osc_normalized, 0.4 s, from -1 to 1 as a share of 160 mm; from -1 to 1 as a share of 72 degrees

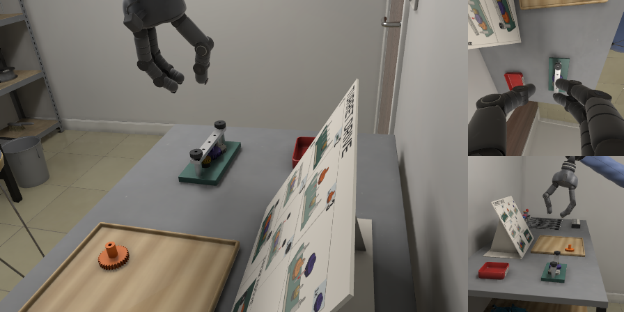R 714 -84 1068, 26 16 -95, -90 40 -18, 35, tips 0 -31 177, 15 27 178, -15 27 178. Base. Camera 795 -805 1282, -1 88 -48, 100 -4 -8

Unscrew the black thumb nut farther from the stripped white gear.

[0.053, 0.238, -0.094, -0.009, 0.185, -0.497, 0.55, 0.000, 0.004, 0.010, 0.000, 0.039, 0.012, 0.000, 0.039, 0.012, 0.000, 0.000, 0.000]
